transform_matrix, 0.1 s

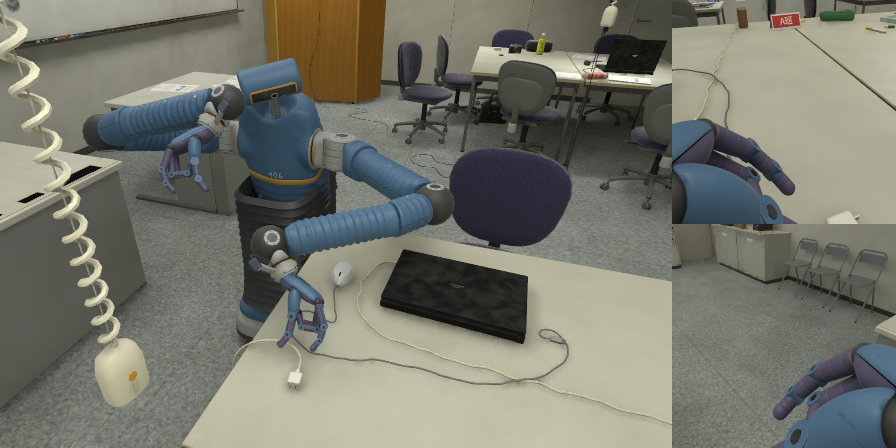R 788 107 1079, 57 31 -76, 48 -88 1, 36, tips 16 5 144, 15 77 142, 6 35 80, -9 31 71. L 912 422 808, 63 10 -77, 15 -99 0, 36, tips 16 -5 144, 15 -77 143, 6 -35 80, -9 -31 71. Camera 1554 718 1525, -82 -27 -51, -32 95 1
right matrix: 0.666 0.483 0.568 0.788 0.373 -0.876 0.306 0.107 0.645 0.008 -0.764 1.079; gripper: 0.036; thumb: 0.016 0.005 0.144; index: 0.015 0.077 0.142; middle: 0.006 0.035 0.080; ring: -0.009 0.031 0.071
left matrix: 0.759 0.151 0.634 0.912 0.113 -0.989 0.099 0.422 0.642 -0.004 -0.767 0.808; gripper: 0.036; thumb: 0.016 -0.005 0.144; index: 0.015 -0.077 0.143; middle: 0.006 -0.035 0.080; ring: -0.009 -0.031 0.071

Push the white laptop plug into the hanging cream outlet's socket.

right matrix: 0.695 0.468 0.546 0.789 0.370 -0.884 0.286 0.109 0.617 0.004 -0.787 1.076; gripper: 0.034; thumb: 0.015 0.006 0.144; index: 0.015 0.077 0.143; middle: 0.007 0.035 0.080
left matrix: 0.758 0.150 0.635 0.917 0.113 -0.989 0.099 0.422 0.643 -0.003 -0.766 0.799; gripper: 0.034; thumb: 0.015 -0.006 0.144; middle: 0.006 -0.035 0.081
